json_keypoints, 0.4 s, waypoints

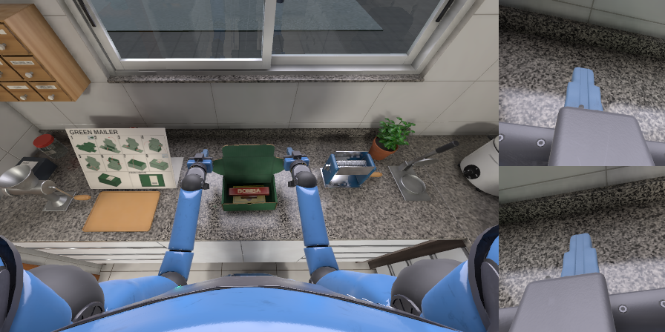R 652 -190 166, 93 7 -37, 7 -100 -2, 0. L 645 188 166, 93 -3 -38, -3 -100 2, 0. Base. Head -1 56. Camera 105 -1 850, 56 -1 -83, -1 -100 0
{"right": {"points": [540.6, -198.9, 210.4, 651.0, -180.3, 165.9, 652.3, -200.3, 165.4]}, "left": {"points": [533.7, 191.7, 211.6, 644.5, 177.7, 166.7, 645.0, 197.7, 166.2]}, "base": [0.0, 0.0, 0.000], "head": [-0.014, 0.969]}

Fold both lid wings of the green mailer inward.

{"right": {"points": [518.6, -191.6, 212.2, 629.0, -172.9, 167.8, 630.4, -193.0, 167.3]}, "left": {"points": [511.4, 183.5, 212.4, 622.2, 169.4, 167.5, 622.8, 189.4, 167.1]}, "base": [-0.2, -0.1, 0.000]}
